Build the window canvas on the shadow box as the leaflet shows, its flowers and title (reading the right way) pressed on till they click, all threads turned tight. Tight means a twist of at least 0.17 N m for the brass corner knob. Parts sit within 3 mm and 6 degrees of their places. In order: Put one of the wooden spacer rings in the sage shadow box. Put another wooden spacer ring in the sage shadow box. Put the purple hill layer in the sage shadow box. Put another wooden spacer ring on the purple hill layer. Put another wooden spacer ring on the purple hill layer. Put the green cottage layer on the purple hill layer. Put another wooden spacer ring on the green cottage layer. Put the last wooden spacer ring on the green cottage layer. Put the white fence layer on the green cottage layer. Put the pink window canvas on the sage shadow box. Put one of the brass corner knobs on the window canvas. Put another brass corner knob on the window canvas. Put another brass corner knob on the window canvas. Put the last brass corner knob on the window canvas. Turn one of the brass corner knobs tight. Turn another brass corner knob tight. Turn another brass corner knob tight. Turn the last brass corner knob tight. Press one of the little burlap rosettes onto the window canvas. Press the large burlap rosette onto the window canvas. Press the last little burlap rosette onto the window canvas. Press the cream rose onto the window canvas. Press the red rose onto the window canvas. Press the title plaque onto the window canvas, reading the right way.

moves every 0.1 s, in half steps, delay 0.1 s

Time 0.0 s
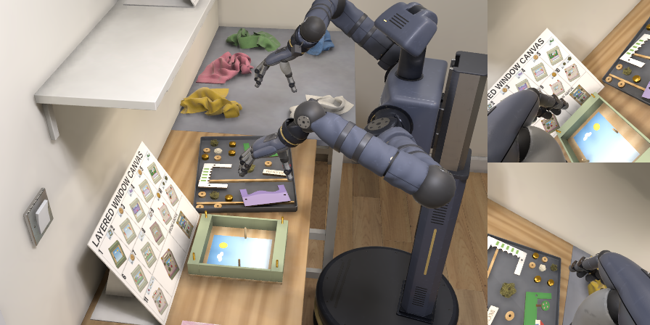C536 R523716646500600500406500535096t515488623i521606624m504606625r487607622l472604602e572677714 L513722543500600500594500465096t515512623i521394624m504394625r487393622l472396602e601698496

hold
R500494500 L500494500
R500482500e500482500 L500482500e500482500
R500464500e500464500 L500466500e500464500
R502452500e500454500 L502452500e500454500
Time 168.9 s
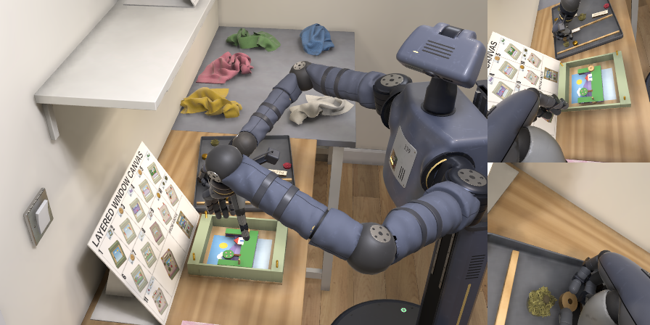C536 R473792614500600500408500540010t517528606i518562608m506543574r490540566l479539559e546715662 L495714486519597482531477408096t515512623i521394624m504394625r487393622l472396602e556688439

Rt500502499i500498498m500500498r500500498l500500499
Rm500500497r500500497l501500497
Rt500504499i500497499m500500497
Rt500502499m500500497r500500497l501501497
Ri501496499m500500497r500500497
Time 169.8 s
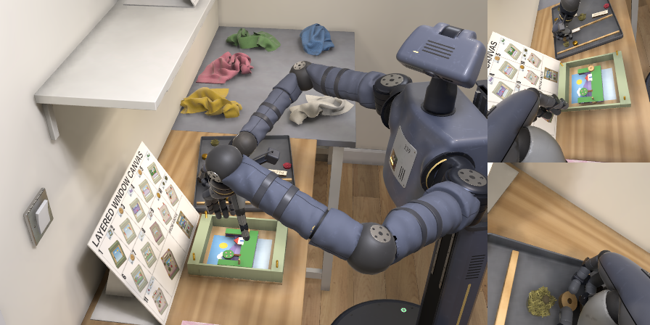C536 R473791614500600500408500540009t518529606i518563608m507543568r490540561l479540555e546715662 L495714486519597482531477408096t515512623i521394624m504394625r487393622l472396602e556688439

R500446500
R503440486500498498500
R509446465500496498500
R517464435500494500500e478488478
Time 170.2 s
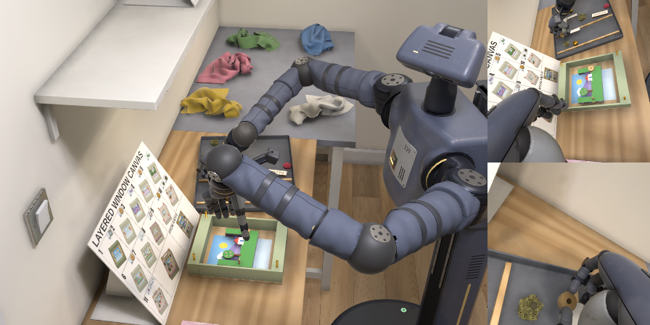C536 R473781613500600500408500540009t518529606i518563608m506544567r490541559l479541553e547712663 L495714486519597482531477408096t515512623i521394624m504394625r487393622l472396602e556688439

R523484405500492500500e465496463
R527498384500490500500e450504440
R531502374500490498500e447508430
R532500370500490500500
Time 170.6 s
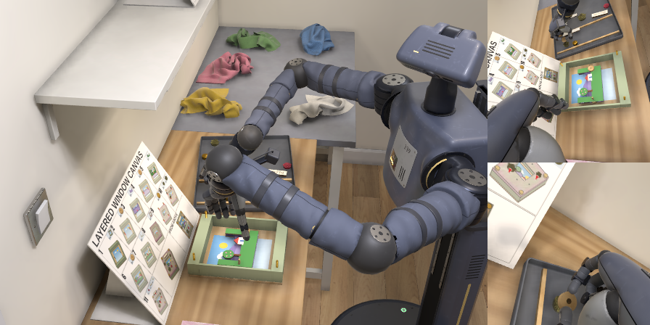C536 R477777594500600500406500534009t518529606i518563608m506544567r490541559l479541553e539711655 L495714486519597482531477408096t515512623i521394624m504394625r487393622l472396602e556688439

R532500368500488500500
R532500366500488500500e453512402
R534500368500488500500e459510399
R532498368498488500500e468510397
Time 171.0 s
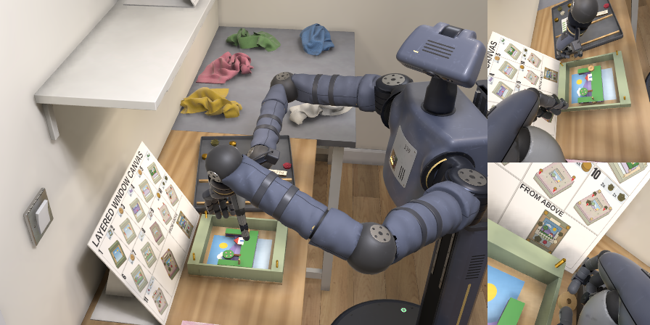C536 R484777566500600501404500527009t518529606i518563608m506544567r490541559l479541553e529714637 L495714486519597482531477408096t515512623i521394624m504394625r487393622l472396602e556688439

R532500368498490500500e474512390
R531500374500490500500e482510390
R531500384500490500500e490506395
R523502409500492500500
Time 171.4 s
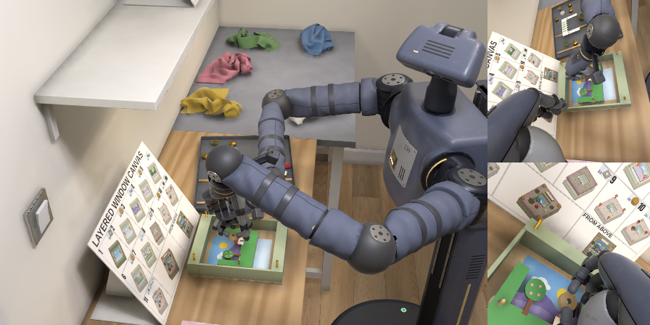C536 R490777538500600500402500519009t518529606i518563608m506544567r490541559l479541553e523716614 L495714486519597482531477408096t515512623i521394624m504394625r487393622l472396602e556688439

R514510441
R508512469498496500500
hold
hold
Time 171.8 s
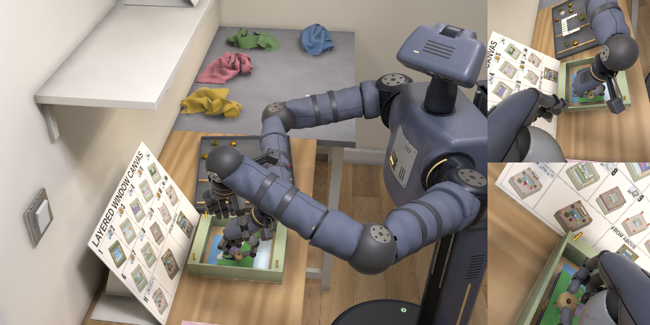C536 R494778524501600500401501515009t518529606i518563608m506544567r490541559l479541553e522718601 L495714486519597482531477408096t515512623i521394624m504394625r487393622l472396602e556688439

hold
hold
R498502500
R498506500
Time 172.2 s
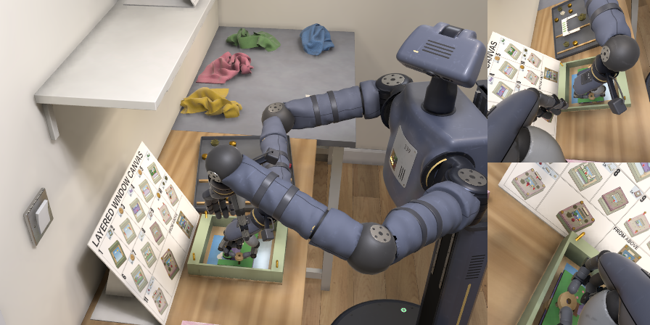C536 R494779524501600500401501514009t518529606i518563608m506544567r490541559l479541553e522718601 L495714486519597482531477408096t515512623i521394624m504394625r487393622l472396602e556688439

R500508500
R500508500
R500508500
R500508500
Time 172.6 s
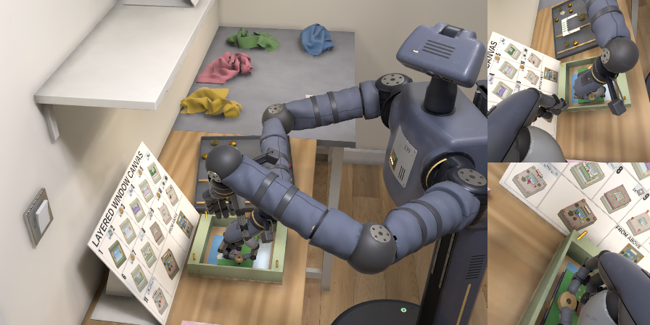C536 R494780524501600500401501514009t518529606i518563608m506544567r490541559l479541553e523719601 L495714486519597482531477408096t515512623i521394624m504394625r487393622l472396602e556688439

hold
hold
hold
R500506500
R500514500
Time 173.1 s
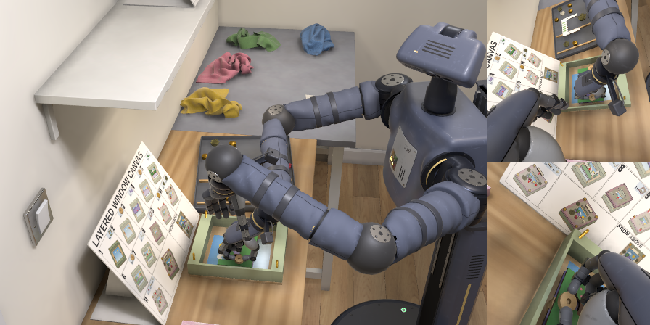C536 R494781524501600500401501514009t518529606i518563608m506544567r490541559l479541553e523719600 L495714486519597482531477408096t515512623i521394624m504394625r487393622l472396602e556688439

R500514500
R500510500
hold
hold
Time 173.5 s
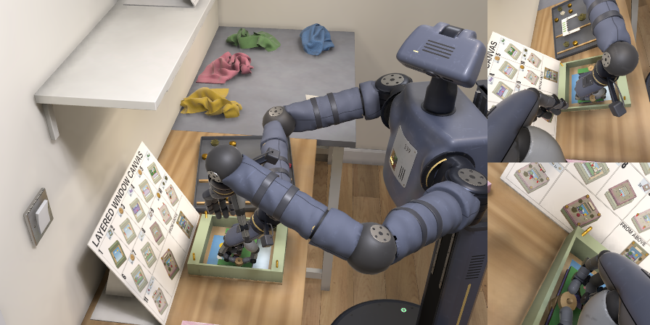C536 R494783524501600500401501514009t518529606i518563608m506544567r490541559l479541553e523721600 L495714486519597482531477408096t515512623i521394624m504394625r487393622l472396602e556688439

hold
hold
Rt500501500i500498499
Rt500501500i500499500
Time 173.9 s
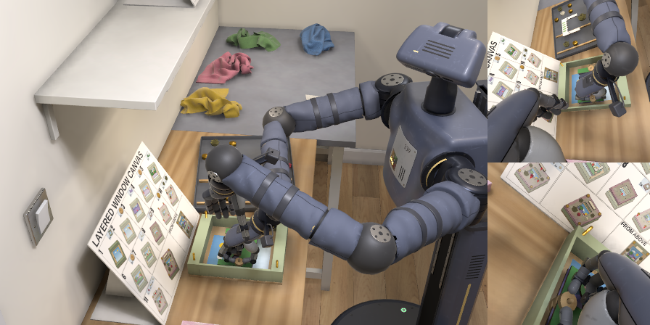C536 R494784524501600500401501514009t518529606i518563608m506544567r490541559l479541553e523721600 L495714486519597482531477408096t515512623i521394624m504394625r487393622l472396602e556688439

Rt500498500i500502500
Rt500496501i500503500
Rt500495500i500504500
Rt499491501i499510500m500500502r500500502l500500502
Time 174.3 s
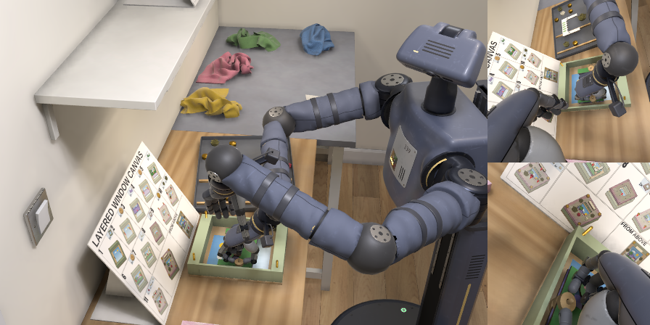C536 R494784524501600500401501514013t518527607i518565608m506544567r490541559l479541553e523721600 L495714486519597482531477408096t515512623i521394624m504394625r487393622l472396602e556688439

Rm500499505r500499504l500499504
Rt499496499i499506499m500499505r500499504
Rt499499499m500500504r500500504l500498503
Rm500500503r500500502l500499503
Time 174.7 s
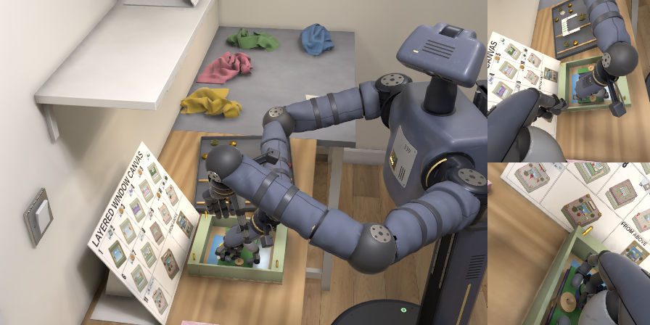C536 R494784524501600500401501514024t517519606i517574608m506543572r490540563l479540557e523721600 L495714486519597482531477408096t515512623i521394624m504394625r487393622l472396602e556688439

R500494500r500500502l500500502
R500484500
R500470502
R500460502
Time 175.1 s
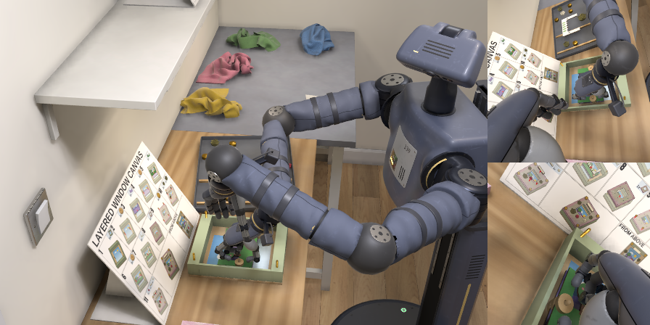C536 R494781524501600500401501514025t516519606i517574607m506543574r490540565l478539559e523720600 L495714486519597482531477408096t515512623i521394624m504394625r487393622l472396602e556688439

R497464514e495476514
R494480532e496480532
R492494560500498500500e499492562
R484498587498496500500e504492587
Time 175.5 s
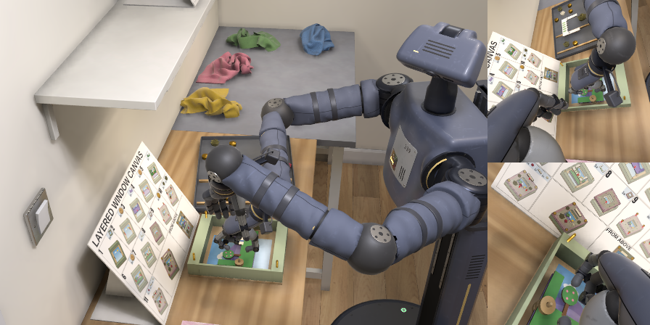C536 R493776528501600500401501514025t516519606i517574607m506543574r490540566l478539559e522716604 L495714486519597482531477408096t515512623i521394624m504394625r487393622l472396602e556688439

R480500609498496500500e512488611
R479502621498496500500e523490622
R479502625498496500500e533488623
R477500627498494500500e543486620
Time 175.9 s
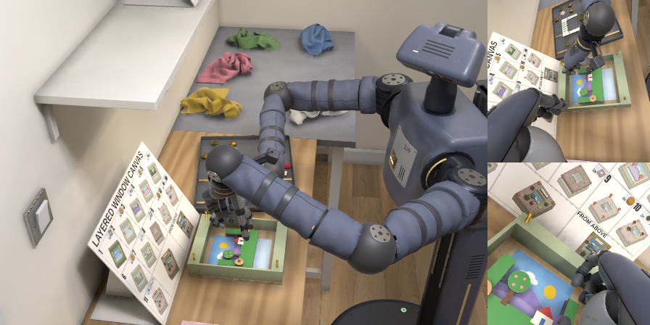C536 R489776552500600498401500511025t516519606i517574607m506543574r490540566l478539559e525714626 L495714486519597482531477408096t515512623i521394624m504394625r487393622l472396602e556688439

R477500627498494500500e554488616
R477500627498496500500e560488607
R477502627498496500500e565486597
R477502625498494500500e570484589
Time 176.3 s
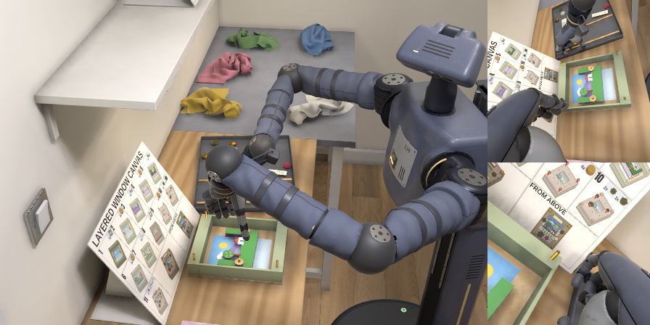C536 R484776579500600497400501507025t516519606i517574607m506543574r490540566l478539559e536712650 L495714486519597482531477408096t515512623i521394624m504394625r487393622l472396602e556688439

R477500625498494500500e572488580
R477500625498496500500e571484569
R479500627498496502500
R477500627498496502500
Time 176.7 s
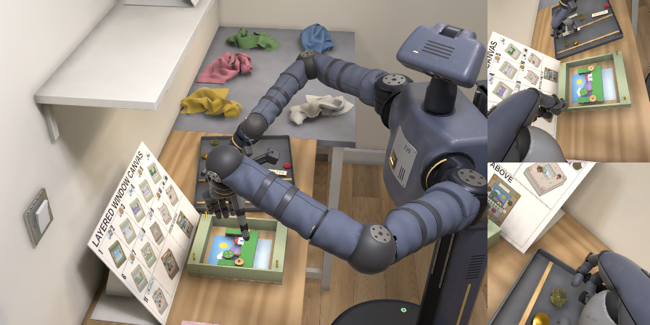C536 R479776605501600495400501503025t516519606i517574607m506543574r490540566l478539559e551708667 L495714486519597482531477408096t515512623i521394624m504394625r487393622l472396602e556688439

R477500619498496500500
R480502607498496500500
R486510583498496500500
R490526555
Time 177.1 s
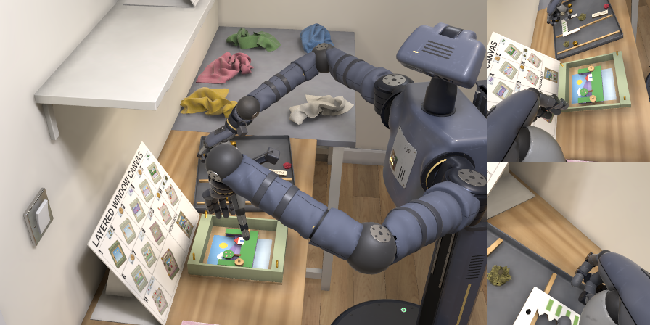C536 R475777630500600494400500500025t516519606i517574607m506543574r490540566l478539559e563707676 L495714486519597482531477408096t515512623i521394624m504394625r487393622l472396602e556688439

R496540530
R499548510e492504495
R500540502
R498518498
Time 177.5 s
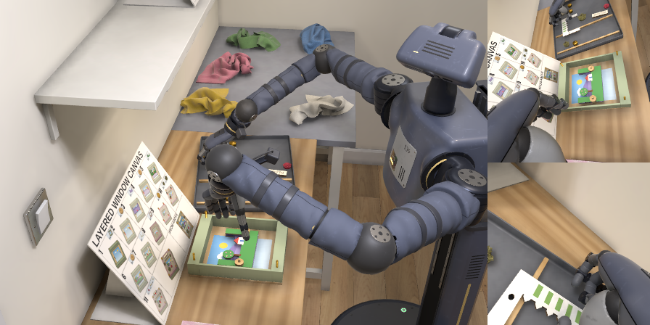C536 R474785635501600493400501499025t516519606i517574607m506543574r490540566l478539559e564708676 L495714486519597482531477408096t515512623i521394624m504394625r487393622l472396602e556688439

hold
hold
hold
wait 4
R500504500
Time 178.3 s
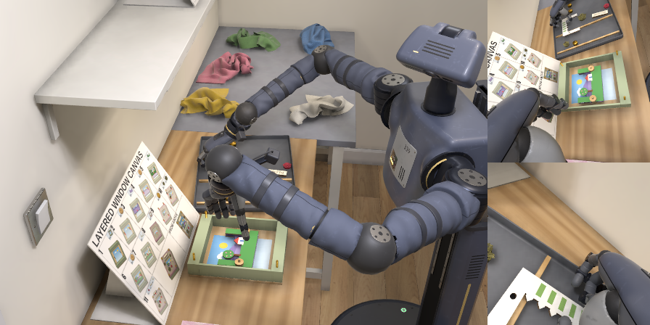C536 R474786635501600493400501499025t516519606i517574607m506543574r490540566l478539559e563709676 L495714486519597482531477408096t515512623i521394624m504394625r487393622l472396602e556688439

R500512502
R502516500500500502500
R502518500
R502514500
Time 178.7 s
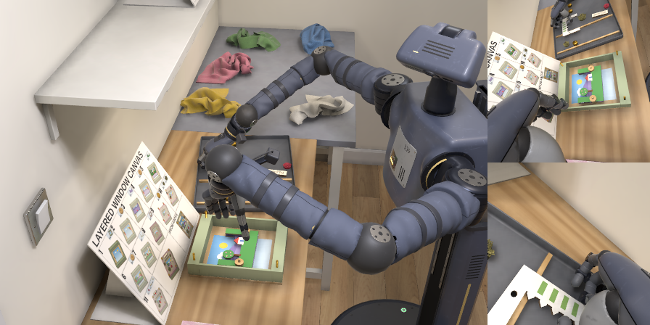C536 R474789635500600493400500499025t516519606i517574607m506543574r490540566l478539559e563709676 L495714486519597482531477408096t515512623i521394624m504394625r487393622l472396602e556688439

R500510500
hold
hold
hold
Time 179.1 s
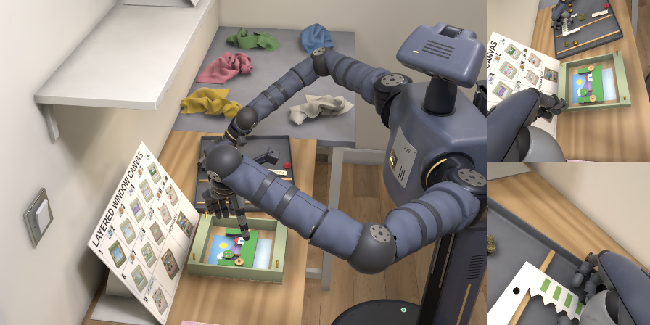C536 R474791635500600493400500499025t516519606i517574607m506543574r490540566l478539559e563710675 L495714486519597482531477408096t515512623i521394624m504394625r487393622l472396602e556688439

Rt501504500i500495500
hold
Ri500495500
Rt500502500i500495500
Rt500503500i500495500
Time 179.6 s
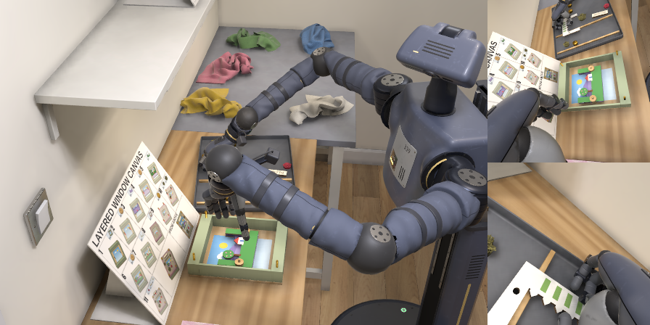C536 R474791635500600493400500499018t517523606i517569607m506543574r490540566l478539559e563710675 L495714486519597482531477408096t515512623i521394624m504394625r487393622l472396602e556688439

Rt500503500i500495500
Rt501503500i501495500
Rt500499500i500499500
Rt500502499i500497499m500500499
Rt500506498i501495497m500500497r500500497l501500497
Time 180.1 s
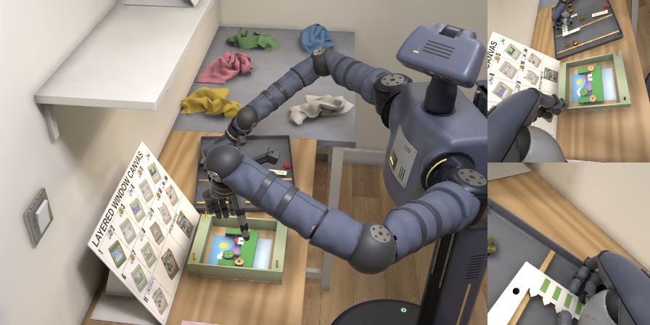C536 R474791635500600493400500499014t517525607i518564608m507543574r490540566l478539559e563710675 L495714486519597482531477408096t515512623i521394624m504394625r487393622l472396602e556688439

Rt500508497i501493496
Rm500500497r500500497
Rt500506497m500500497r500500497l501500498
Rm500500497l500500498
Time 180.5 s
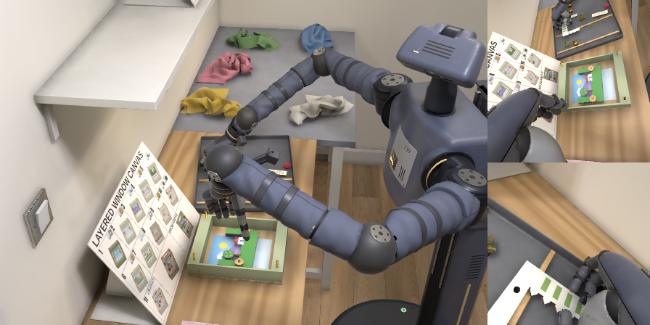C536 R474791635500600493400500499013t517526607i517565608m507543570r491540562l479539556e563710675 L495714486519597482531477408096t515512623i521394624m504394625r487393622l472396602e556688439

Rm500500497r500500497l500500498
Rm500500497r500500497l500500498
hold
Rm500500497r499501498l500501498
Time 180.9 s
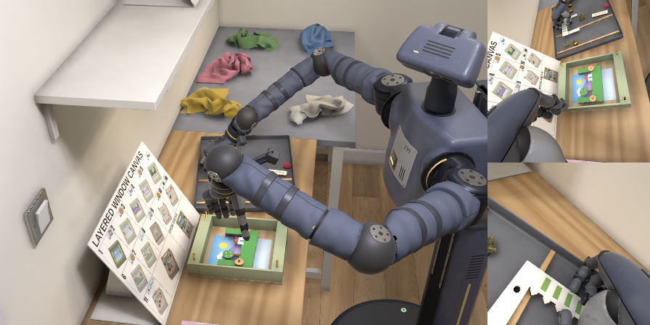C536 R474791635500600493400500499013t517527607i517565608m507544567r491540559l479540554e563710675 L495714486519597482531477408096t515512623i521394624m504394625r487393622l472396602e556688439

R500502500
hold
Rm500501498r500501499l500501499
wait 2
R500494498m500501500r500502499l500501499
R500482498
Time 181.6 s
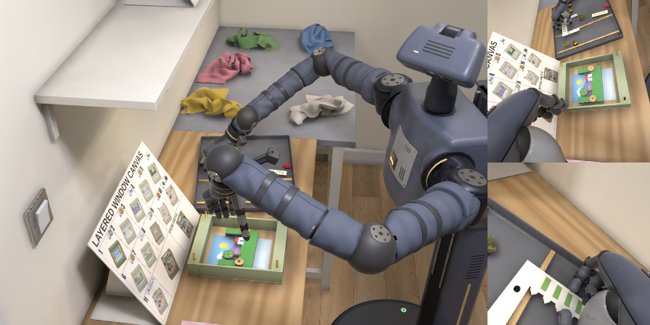C536 R474791635500600493400500499013t517527607i517565608m507545563r490541557l478541552e563710675 L495714486519597482531477408096t515512623i521394624m504394625r487393622l472396602e556688439

R500468500
R500456502
R500434500
R500416498
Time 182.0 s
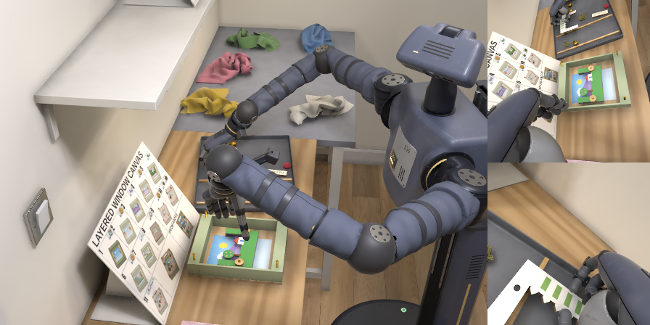C536 R474783635500600493400500499014t518527607i517565608m507545563r490543556l478542551e564708676 L495714486519597482531477408096t515512623i521394624m504394625r487393622l472396602e556688439

R503408492500494498500
R505414482500486498500
R508438469500472500500
R511466457500462500500
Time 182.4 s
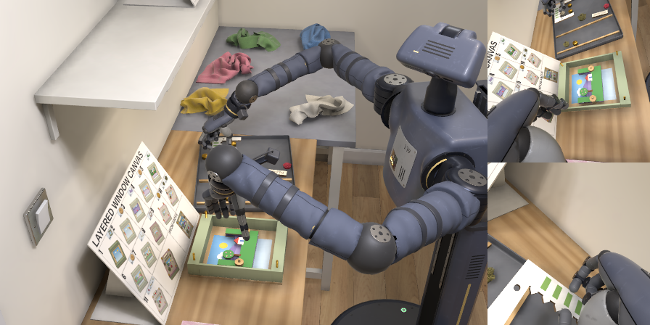C536 R475765633500600494400500492014t518527607i517565608m507545563r490543556l478542551e567704678 L495714486519597482531477408096t515512623i521394624m504394625r487393622l472396602e556688439

R514486451502456500500
R514496449502454500500e486494495
R514500447500454500500e483496491
R514498447500454500500e481498491
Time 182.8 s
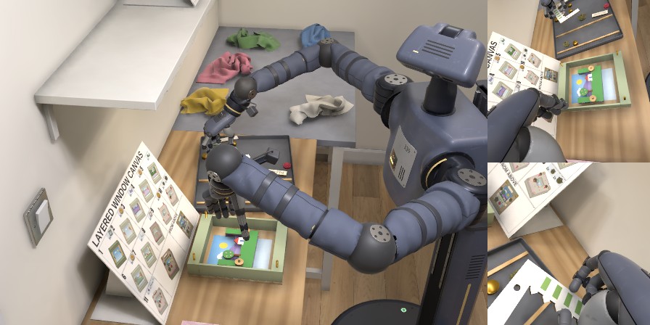C536 R478762622502600495408500461014t518527607i517565608m507545563r490543556l478542551e566703678 L495714486519597482531477408096t515512623i521394624m504394625r487393622l472396602e556688439

R516500449500454500500
R516500449500454500500
R516500447500454500500
R516500447500454502500
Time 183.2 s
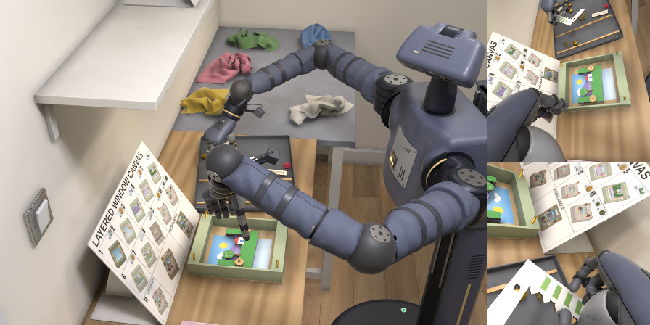C536 R481762611503600496426500432014t518527607i517565608m507545563r490543556l478542551e562704675 L495714486519597482531477408096t515512623i521394624m504394625r487393622l472396602e556688439

R514500449500454502500
R514498449500454500500
R516500447500454500500
R516500447500454502500
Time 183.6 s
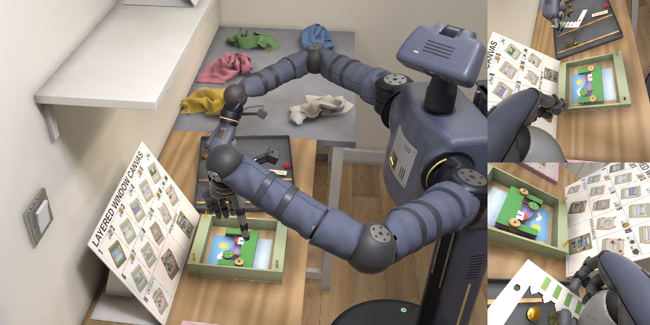C536 R484762600504600498453500412014t518527607i517565608m507545563r490543556l478542551e555705671 L495714486519597482531477408096t515512623i521394624m504394625r487393622l472396602e556688439

R516498449500454502500e460500467
R516498449500454500500t498505497
R516498447500454500500
R516500447500456500500
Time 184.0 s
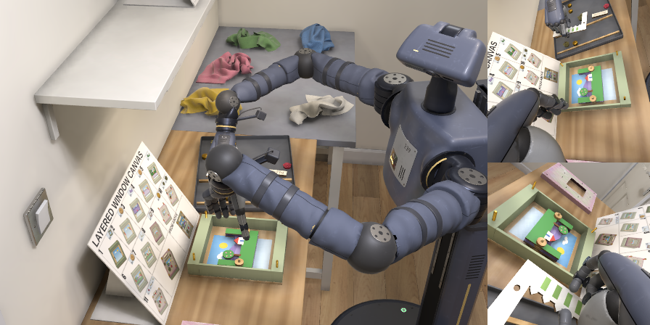C536 R487762589503600499486499401014t518527607i517565608m507545563r490543556l478542551e547706664 L495714486519597482531477408096t515512623i521394624m504394625r487393622l472396602e556688439

R514500449500456502500
R514500449500454502500
R516500449500454502500
R516500447500454500500e462498447
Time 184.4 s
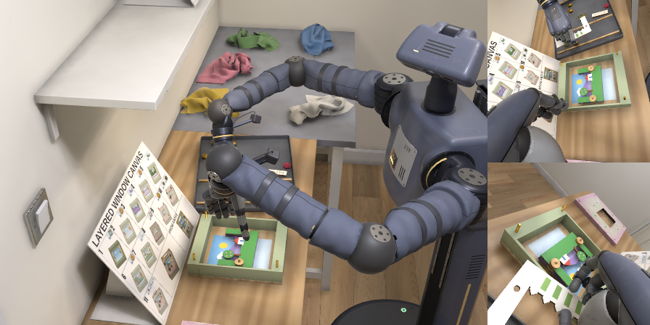C536 R490762578502600500520499402014t518527607i517565608m507545563r490543556l478542551e539708655 L495714486519597482531477408096t515512623i521394624m504394625r487393622l472396602e556688439

R516498447500454500500e462496443
R514498447500454502500
R516498447500454502500
R516500449500456500500
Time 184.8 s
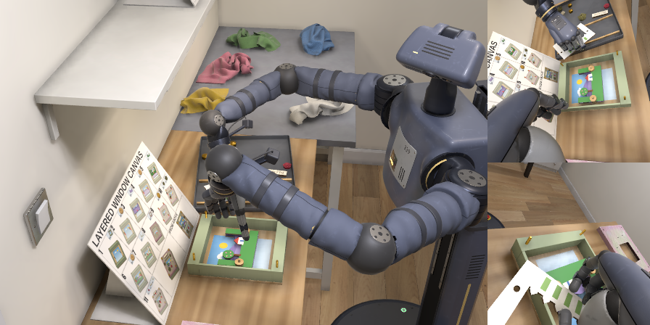C536 R493762566501600500552500414014t518527607i517565608m507545563r490543556l478542551e531708644 L494714486519597482531477408096t515512623i521394624m504394625r487393622l472396602e556688439

R516500449500456500500
R516500449500454500500
R516498447500454502500
R516498447500454502500e483494429
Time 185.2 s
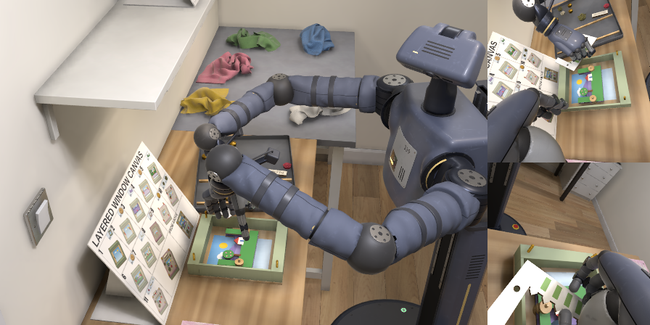C536 R497762555501600501577499436014t518527607i517565608m507545563r490543556l478542551e525710629 L495714486519597482531477408096t515512623i521394624m504394625r487393622l472396602e556688439

R516498449500454500500e484494421
R516500449500454500500e488498419
R516502449498456500500e492498421
R514502453498458500500
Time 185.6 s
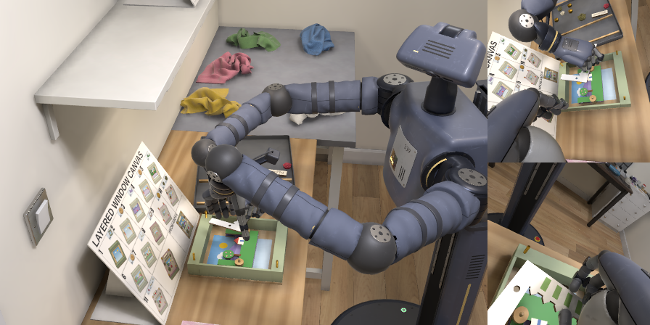C536 R500762544501600500594499466014t518527607i517565608m507545563r490543556l478542551e522709613 L495714486519597482531477408096t515512623i521394624m504394625r487393622l472396602e556688439

R511514465500468502500
R508532477500480502500
R503546488500490500500
R500548496
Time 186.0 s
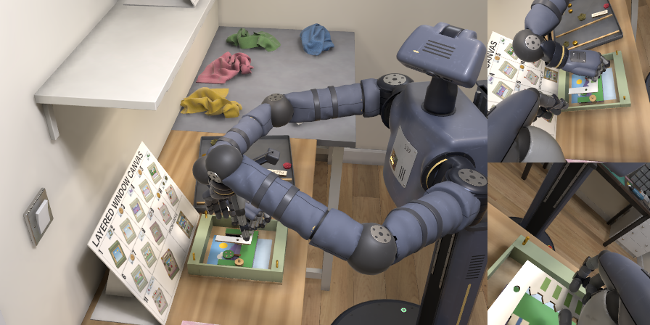C536 R502766537500600500599500486014t518527607i517565608m507545563r490543556l478542551e521710600 L495714486519597482531477408096t515512623i521394624m504394625r487393622l472396602e556688439

R500530500
R502510502
hold
hold
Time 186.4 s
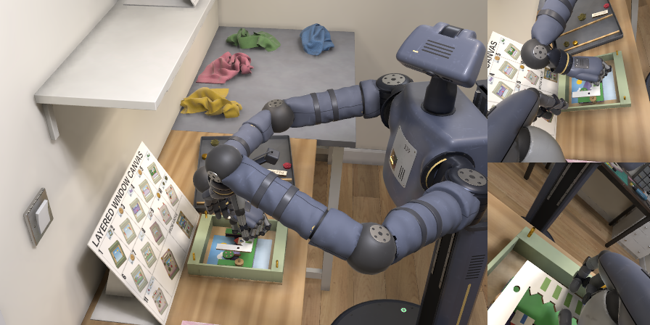C536 R502771537501600500599499487014t518527607i517565608m507545563r490543556l478542551e522714599 L495714486519597482531477408096t515512623i521394624m504394625r487393622l472396602e556688439

hold
Rt498505496
R500504500
R500512500500498500500
R500518500500498498500
